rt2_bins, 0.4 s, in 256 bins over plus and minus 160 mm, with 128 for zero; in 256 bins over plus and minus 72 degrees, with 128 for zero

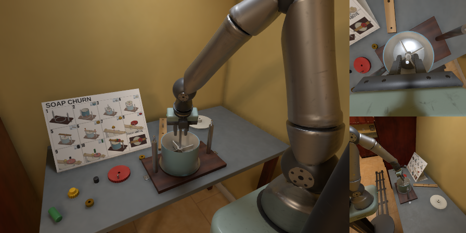R 451 112 979, 31 -14 -94, -41 -91 0, 30. Camera -114 441 1401, 78 -41 -47, -46 -89 1

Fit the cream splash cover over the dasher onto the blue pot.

0 128 128 149 128 128 128 185
